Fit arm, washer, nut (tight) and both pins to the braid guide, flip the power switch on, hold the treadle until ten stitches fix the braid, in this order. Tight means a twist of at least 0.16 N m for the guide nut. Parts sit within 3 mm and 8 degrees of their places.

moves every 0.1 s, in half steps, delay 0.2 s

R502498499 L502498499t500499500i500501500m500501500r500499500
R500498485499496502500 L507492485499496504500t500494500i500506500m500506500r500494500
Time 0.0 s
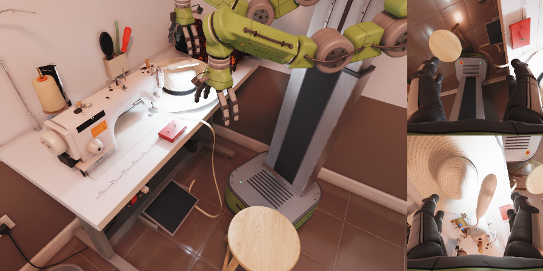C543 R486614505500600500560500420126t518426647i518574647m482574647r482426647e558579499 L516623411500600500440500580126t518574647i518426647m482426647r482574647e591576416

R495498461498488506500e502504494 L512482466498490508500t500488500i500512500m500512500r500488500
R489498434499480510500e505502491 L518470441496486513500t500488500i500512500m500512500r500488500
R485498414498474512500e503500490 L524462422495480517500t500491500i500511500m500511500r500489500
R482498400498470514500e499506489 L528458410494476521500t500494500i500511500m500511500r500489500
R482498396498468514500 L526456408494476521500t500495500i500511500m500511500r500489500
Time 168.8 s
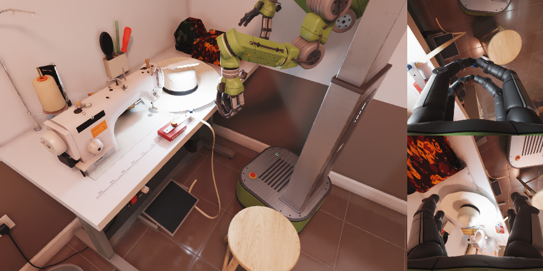C543 R563614544466594505552523418126t518426647i518574647m482574647r482426647e652591531 L530647437508599488567486427003t519508645i518490646m482494645r482505643e597601467

L467494513488534492500
L467494513488534490500
L466494515488532490500
L470498516487532494500
L474500517485534500500
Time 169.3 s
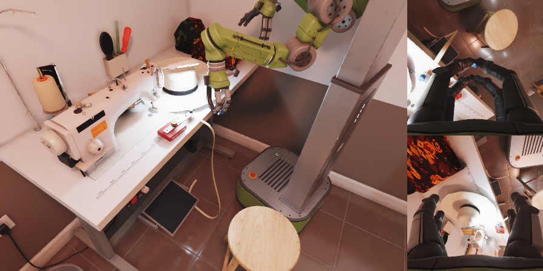C543 R563614544466594505552523418126t518426647i518574647m482574647r482426647e652591531 L520646440510596474539472412003t519508645i518490646m482494645r482505643e589601463

L478502518485534502500
L477502520487534502500
L477504520485534502500
L475504520485534502500
L475504520485534500500
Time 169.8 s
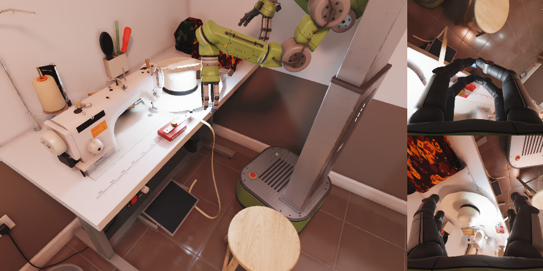C543 R563614544466594505552523418126t518426647i518574647m482574647r482426647e652591531 L512646444502591459510459409003t519508645i518490646m482494645r482505643e587601462

L475504520485534502500
L478506518485534502500
L480506519485534502500
L480506517487534502500
L482508518488534505500
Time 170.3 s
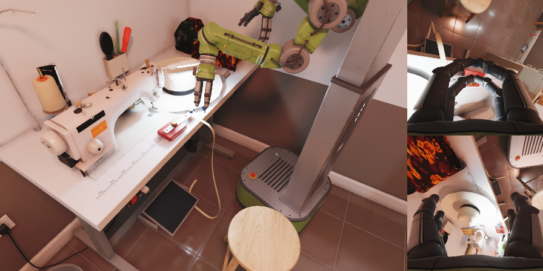C543 R563614544466594505552523418126t518426647i518574647m482574647r482426647e652591531 L505647449487584448482446418003t519508645i518490646m482494645r482505643e587602461

L485510516487534509500
L485510514488534511500
L485510514490534512500
L487512515490534512500
L488514513488534511500
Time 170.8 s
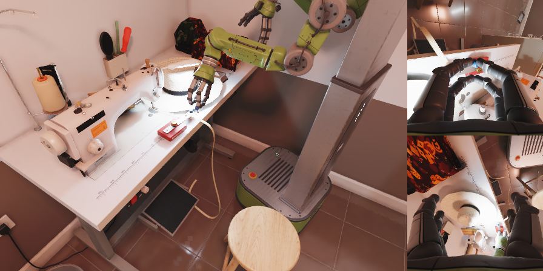C543 R563614544466594505552523418126t518426647i518574647m482574647r482426647e652591531 L499650454466576445461435435003t519508645i518490646m482494645r482505643e592603459

L486514512488534511500
L485514514490536512500
L488514513490534512500
L488512511490532512500
L490512512491528510500
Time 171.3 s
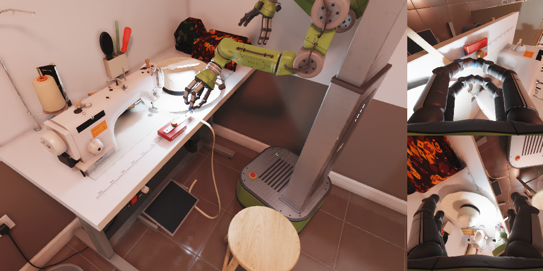C543 R563614544466594505552523418126t518426647i518574647m482574647r482426647e652591531 L494653458442566452450425457003t519508645i518490646m482494645r482505643e599603455

L493510508494522506500
L496504505496514505500
L500502500498506501500
hold
hold
